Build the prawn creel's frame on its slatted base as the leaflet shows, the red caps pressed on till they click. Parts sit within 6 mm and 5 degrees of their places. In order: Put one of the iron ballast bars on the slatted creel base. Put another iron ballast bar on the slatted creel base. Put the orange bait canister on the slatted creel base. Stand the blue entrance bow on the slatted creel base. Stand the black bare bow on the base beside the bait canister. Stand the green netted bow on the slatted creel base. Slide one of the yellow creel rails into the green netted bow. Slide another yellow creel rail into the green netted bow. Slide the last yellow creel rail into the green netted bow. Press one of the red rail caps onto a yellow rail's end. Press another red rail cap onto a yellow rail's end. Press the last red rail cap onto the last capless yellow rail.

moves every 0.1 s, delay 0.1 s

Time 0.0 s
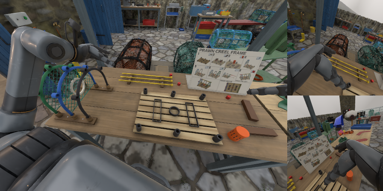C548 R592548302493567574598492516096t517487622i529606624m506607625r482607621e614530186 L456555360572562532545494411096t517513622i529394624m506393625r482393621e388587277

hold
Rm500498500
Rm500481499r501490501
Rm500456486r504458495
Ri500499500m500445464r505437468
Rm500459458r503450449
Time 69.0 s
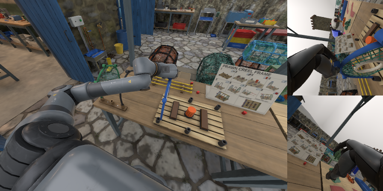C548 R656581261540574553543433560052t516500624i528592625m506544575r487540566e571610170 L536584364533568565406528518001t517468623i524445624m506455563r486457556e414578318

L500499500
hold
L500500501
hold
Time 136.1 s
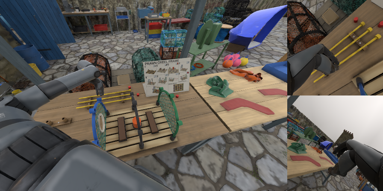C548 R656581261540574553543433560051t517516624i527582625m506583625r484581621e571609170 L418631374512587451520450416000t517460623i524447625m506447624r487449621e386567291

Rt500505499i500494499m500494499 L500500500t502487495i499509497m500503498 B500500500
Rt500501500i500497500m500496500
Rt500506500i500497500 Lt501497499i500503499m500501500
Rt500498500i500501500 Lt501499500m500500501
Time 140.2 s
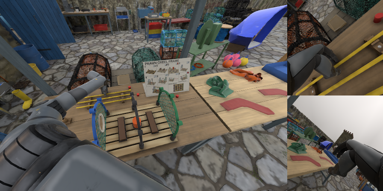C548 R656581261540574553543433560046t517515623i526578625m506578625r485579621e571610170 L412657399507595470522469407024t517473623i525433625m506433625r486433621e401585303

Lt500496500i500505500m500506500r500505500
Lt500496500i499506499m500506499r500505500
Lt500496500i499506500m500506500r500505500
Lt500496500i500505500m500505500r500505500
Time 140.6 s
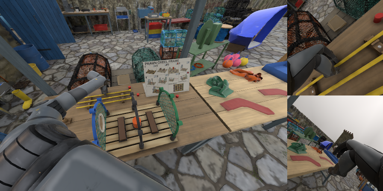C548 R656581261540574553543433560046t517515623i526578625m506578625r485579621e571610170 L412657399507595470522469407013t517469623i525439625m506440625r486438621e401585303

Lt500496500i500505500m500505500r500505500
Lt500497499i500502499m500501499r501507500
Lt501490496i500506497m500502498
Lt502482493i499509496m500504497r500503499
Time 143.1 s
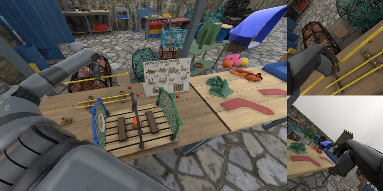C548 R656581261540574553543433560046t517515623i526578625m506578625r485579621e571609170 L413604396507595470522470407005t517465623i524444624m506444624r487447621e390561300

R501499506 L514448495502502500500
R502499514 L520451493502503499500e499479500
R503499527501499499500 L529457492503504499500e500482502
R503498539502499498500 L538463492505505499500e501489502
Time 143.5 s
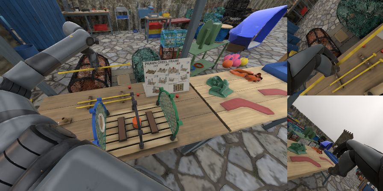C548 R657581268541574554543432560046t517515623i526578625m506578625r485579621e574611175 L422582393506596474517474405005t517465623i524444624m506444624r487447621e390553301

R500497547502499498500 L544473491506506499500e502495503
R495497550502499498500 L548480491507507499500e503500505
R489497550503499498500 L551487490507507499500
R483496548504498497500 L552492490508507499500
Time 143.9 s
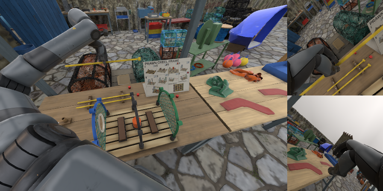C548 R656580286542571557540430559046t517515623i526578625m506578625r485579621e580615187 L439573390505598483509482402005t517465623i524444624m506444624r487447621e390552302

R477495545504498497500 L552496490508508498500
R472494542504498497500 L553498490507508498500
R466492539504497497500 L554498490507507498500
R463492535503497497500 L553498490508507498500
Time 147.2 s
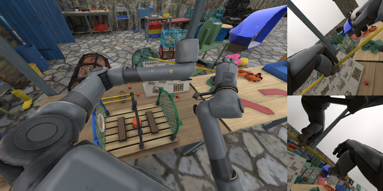C548 R582565349537549579515413547045t517516623i526578625m506577625r485578621e573620231 L557568370517591537455541421005t517465623i524444624m506444624r487447621e452566333

R506508516t500504500i500495500m500495500r500495500 Lt501482493m500503498r500504498
R505507514t500504500i500495500m500495500r500495500
R504505510i500495500m500495500r500495500
R502502505t500504500i500495500m500495500r500495500
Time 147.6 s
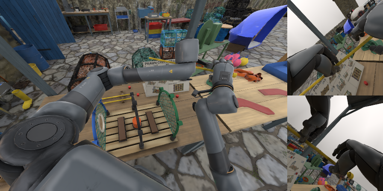C548 R585569356537549579515413547032t517522623i526570625m506570625r485571621e572619234 L557568370517591537455541421005t517465623i524443625m506444624r487447621e452566333

Rt500504500i500495500m500495500r500495500
Rt500504500i500495500m500495500r500495500
Rt500504500i500495500m500495500r500495500
Rt500504500i500495500m500495500r500495500
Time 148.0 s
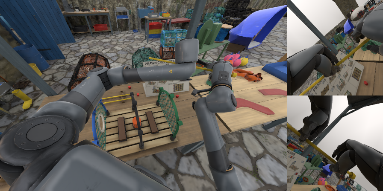C548 R585569357537549579515413546023t517526624i525565625m506564625r486565621e572619235 L557568370517591537455541421005t517465623i524443625m506444624r487447620e452566333

Rt500504500i500495500m500495500r500495500
Rt500504500i500495500m500494500r500495500
Rt500505500i500495500m500494500r500495500
Rt500505500i499495500m500494500r500495500
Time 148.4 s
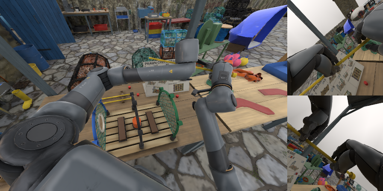C548 R585569356537549579515413546012t517530624i525559625m506558625r486559621e572619235 L557568370517591537455541421005t517465623i524444624m506444624r487447621e452566333

Rt500505500i499494500m500497500r500495500
Rt500504499i500497499m500498499r501493500
Rt501511496i500494497m500496497
Rr500498500
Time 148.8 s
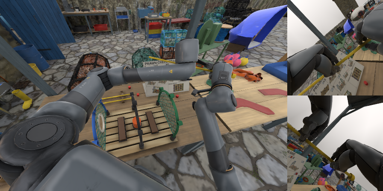C548 R585569356537549579515413546006t517532624i524555626m506555626r487553621e572619235 L557568370517591537455541421005t517465623i524444624m506444624r487447620e452566333

R500500500t500504499i500498500m500499500r500501500
Rt500499501i500501501m500501501r500503500
R500500500t500498501i500502501m500502501r500504500 Lm500502500r500502499
Rt500497500i500502500m500503500r500504500
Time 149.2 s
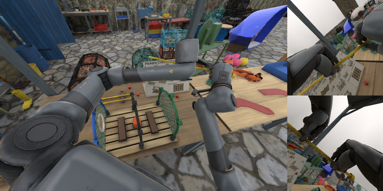C548 R585569357537549579515413547007t517532624i524556626m506555626r487552622e572619235 L557568370517591537455541421005t517465623i524444624m506444624r487447620e452566333

Rt500497500i500503500m500503500r500504500
Rt500495500i501506500m500507500r499507500
Rt500494499i501509499m500510499r499510499
Rt500497499m500507499
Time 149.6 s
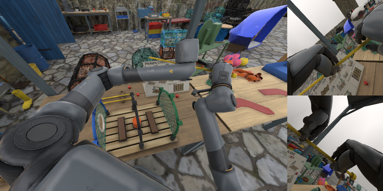C548 R585569357537549579515413547015t517528624i525560626m506559626r486558621e572619235 L557568370517591537455541421005t517465623i524443625m506444625r487446621e452566333

Rt500501499i500504499
Rt500502500i500501500
hold
R500500500 Lt501483494m500504498
R500500501
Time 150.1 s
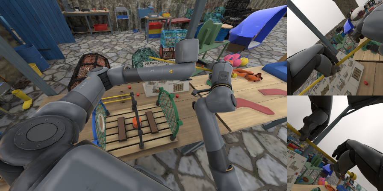C548 R585569357537549579515413547023t517527623i525567625m506566625r486566621e572619235 L557568370517591537455541421005t517465623i524443625m506444625r487446621e452566333

R500501501
R500501501
hold
hold
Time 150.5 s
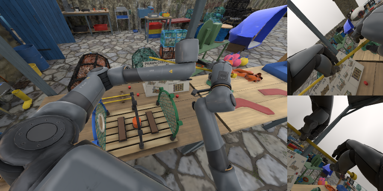C548 R586569357537549579515413547023t517527623i525566625m506566625r486566621e572619235 L557568370517591537455541421005t517465623i524443625m506444624r487446621e452566333

hold
R501499500t500505500i500495500m500495500r500496500
hold
Rt500505500i499494500m500495500r500496500
R500500500t500504500i499494500m500494500r500496500
Rt500504500i499494500m500495500r500496500
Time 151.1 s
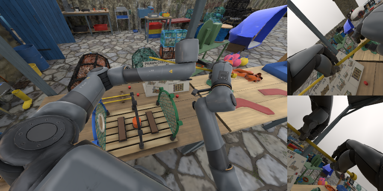C548 R586569357537549579515413547012t517532624i525561625m506561625r486562621e572619235 L557568370517591537455541421005t517465623i524443625m506444624r487446621e452566333

Rt500504500i499494500m500494500r500496500
Rt500502500i499494500m500494500r500496500
Ri500498499m500499499r500495500
Rt501509497i500495497m500499498r501492500
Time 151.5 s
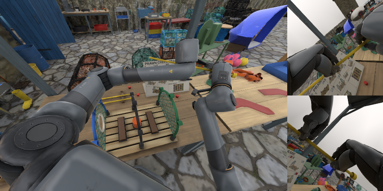C548 R586569357537549579515413547005t517533624i524555626m506555626r487557621e572619235 L557568370517591537455541421005t517465623i524443625m506444624r487446621e452566333

Rt502517494i499492496m500498498
Rt502521492i499490496m500496498r500497499
Rm500496498r500495498
Rt502518493i499490496
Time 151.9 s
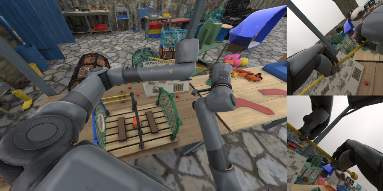C548 R586569357537549579515413547001t517536623i524554624m506555624r487554622e572619235 L557568370517591537455541421005t517465623i524444625m506444624r487446621e452566333

Rt502517494
Rt502511496i499493497m500498499r500496498
Rt501498501i500501500m500502501r500504501
Rt500493502i500504501m500504501r499507502
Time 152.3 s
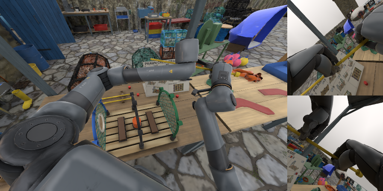C548 R586569357537549579515413547000t517543621i524553624m506553623r487549620e572619235 L557568370517591537455541421005t517465623i524444624m506444625r487446621e452566333

Rt500490502i501507501m500507501r499511501
Rt500486502i501511501m500511501r499509499
Rt500491501m500509501r499510500
Rt500495500i501506500
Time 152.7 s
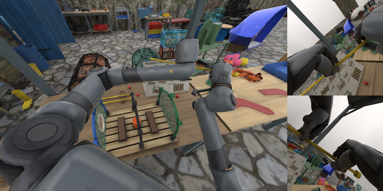C548 R586569357537549579515413546010t517533623i525560625m506560624r486560621e572619235 L557568370517591537455541421005t517465623i524444624m506444625r487446620e452566333

Rt500498500
Rm500501500
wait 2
R500499499
hold
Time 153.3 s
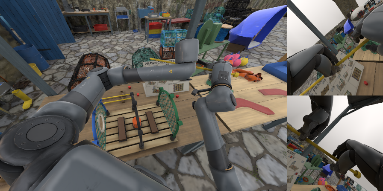C548 R586569357537549579515413547022t517527624i525566625m506566625r486566621e572619235 L557568370517591537455541421005t517465623i524444624m506444625r487446620e452566333

hold
R499499499
R499499498
hold
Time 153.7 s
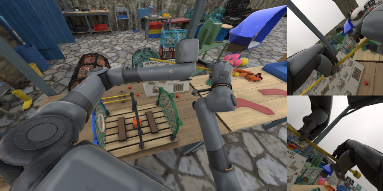C548 R586569357537549579515413546022t517527624i525566625m506566625r486566621e572619235 L557568370517591537455541421005t517465623i524444624m506444625r487446620e452566333

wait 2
Rt500505500i500495500m500495500r501494500
R499500500499499500500
Rt500505500i499495500m500495500r501494499
R500499499500500500500t500504500i499495500m500495500r501494499
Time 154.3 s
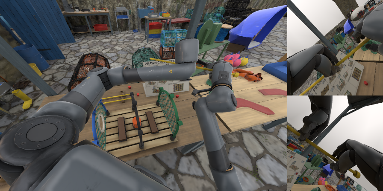C548 R585569357536549579515413547015t517531624i525562625m506562625r486562621e573619235 L557568370517591537455541421005t517465623i524444624m506444625r487446620e452566333

Rt500504500i499495500m500495500r500494500 Lt503483494r500502499
Rt500504500i499494500m500495500
Rt500505500i499494500m500495500r500495500
Rt500505500i500495500m500495500
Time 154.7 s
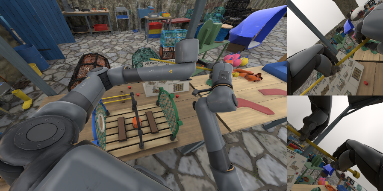C548 R586569357536549579515413547004t517536624i524556625m506556625r487555621e573619235 L557568370517591537455541421005t517465623i524444624m506444625r487446620e452566333

Rt500501500i500498499m500499500r500496500
Rt501508497i500494497m500499499r500498499
Rt502516494i499491496m500498498r500497499
Rt502520492i499489495m500496497r500497499
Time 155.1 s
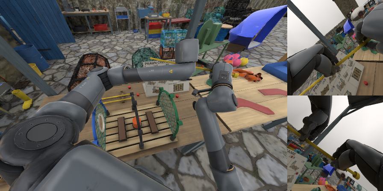C548 R585569357536549579515413547000t517537624i524554625m506553625r487552621e573619235 L557568370517591537455541421005t517465623i524444624m506444625r487446620e452566333

Rt502516493i499489495
Ri499488495m500497499r500497499
Rt502510496i499491496m500498499r500498499
Rt501502500i500498500m500499500r500501500
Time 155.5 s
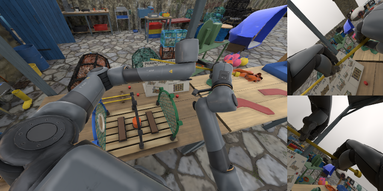C548 R586569357536549579515413547000t517543621i524552624m506551623r487549620e573619235 L557568370517591537455541421005t517465623i524444624m506444625r487446620e452566333

R499499499t500498501i500501501m500501500r500503501
Rt500498500i500502500m500502500r500503501
Rt500498500i500502500m500503500r500503500
Rt500497500i500503500m500503500r500503500
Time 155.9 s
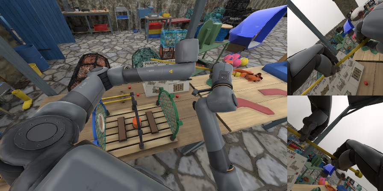C548 R585569356536549579515413547000t517540622i524554625m506552623r487551621e573619235 L557568370517591537455541421005t517465623i524444624m506444625r487446620e452566333

R500500499t500494501i501507500m500507501r499508500
Rt500487501i501512500m500513501r499512500
Rt500482501i502516500m500517501r499515500
Rt500481500i502517500m500518501r499516500 Lm500505498r500501500
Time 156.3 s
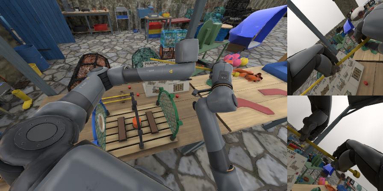C548 R585569356536549579515413547010t517534623i525561625m506560624r486559621e573619235 L557568370517591537455541421005t517465623i524444624m506444625r487447620e452566333

Rt500488500r499513500
R498497496t500494500m500507500r499510500
R496495492
R494493488t500499500
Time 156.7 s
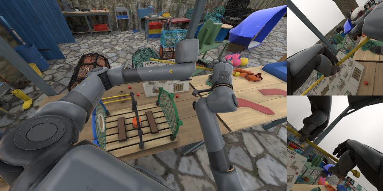C548 R585568355536549579515413547046t517516623i526578625m506578625r485577621e573619234 L557568370517591537455541421005t517465623i524444624m506444625r487446620e452566333

R493491485
R494491487
R496494490
R498497495
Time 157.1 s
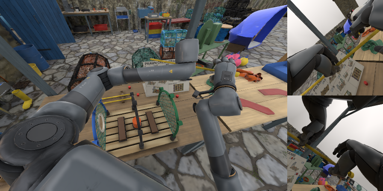C548 R582565350536549579515413547046t516515623i526578625m506579624r485579621e573620233 L557568370517591537455541421005t517465623i524444624m506444625r487446620e452566333

hold
hold
hold
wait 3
R501501503500501499500t500505500i499495500m500495500r500495500
